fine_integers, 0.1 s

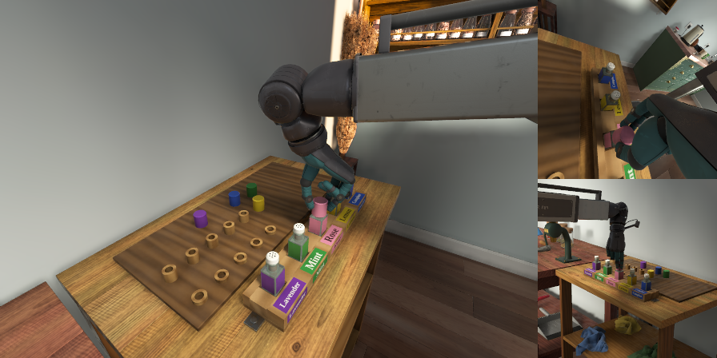R 633 22 97, 12 11 -99, -71 -69 -16, 23, tips 15 29 122, 24 66 123, 6 67 123, -8 29 64, -17 31 56. Camera 498 428 367, 47 -75 -46, -85 -52 -2
63261,2174,9653,-27599,11655,-1011,2279,1476,2881,12193,2396,6607,12291,630,6713,12254,-760,2892,6416,-1674,3129,5635

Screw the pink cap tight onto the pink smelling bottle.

63286,2222,9653,-24286,17907,-1388,795,1680,4145,11820,2272,5852,12135,616,6161,12079,-785,2922,6310,-1647,3096,5769
